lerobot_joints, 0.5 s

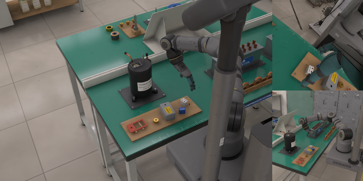R joints 46 68 68 78 -57 108 -151, 452 -99 121, 8 -17 -98, -100 1 -8, 81, tips 13 -10 103, 20 89 104, 5 90 105. Torso joints 579. Base. Camera -506 585 1099, 69 -30 -66, -45 -89 -7
{"j1.pos": 45.5, "j2.pos": 67.9, "j3.pos": 68.0, "j4.pos": 78.2, "j5.pos": -56.8, "j6.pos": 108.0, "j7.pos": -151.1, "grip.pos": 100, "thumb_x.pos": 12.7, "thumb_y.pos": -10.3, "thumb_z.pos": 103.3, "index_x.pos": 19.8, "index_y.pos": 88.9, "index_z.pos": 104.3, "middle_x.pos": 5.3, "middle_y.pos": 89.6, "middle_z.pos": 105.3, "t1.pos": 578.7, "forward.pos": 0.0, "left.pos": 0.0, "turn_left.pos": 0.0}

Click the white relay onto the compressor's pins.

{"j1.pos": 43.8, "j2.pos": 73.5, "j3.pos": 67.6, "j4.pos": 77.8, "j5.pos": -59.6, "j6.pos": 108.8, "j7.pos": -165.8, "grip.pos": 100, "thumb_x.pos": 12.6, "thumb_y.pos": -10.3, "thumb_z.pos": 103.3, "index_x.pos": 19.8, "index_y.pos": 89.0, "index_z.pos": 104.3, "middle_x.pos": 5.4, "middle_y.pos": 89.6, "middle_z.pos": 105.3, "t1.pos": 578.3, "forward.pos": 0.0, "left.pos": -0.1, "turn_left.pos": 0.0}
